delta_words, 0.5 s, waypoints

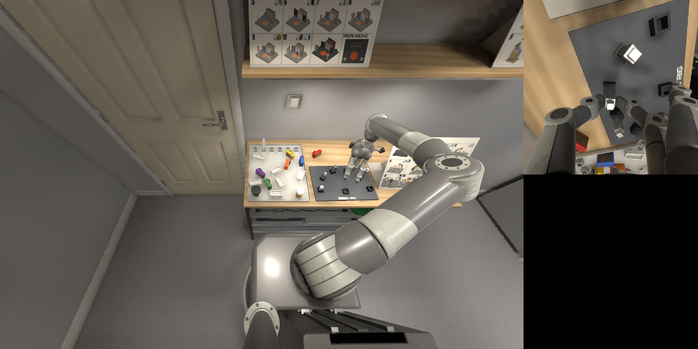R 511 804 596, -2 100 -4, -27 -4 -96, 13, tips 0 -20 175, 30 104 173, 0 16 177, -30 98 175. Base. Camera 897, 0 84 55, 100 0 0

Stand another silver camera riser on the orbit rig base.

R right 0 open 16t500493501i500511492m500509501r500515491 B500500500
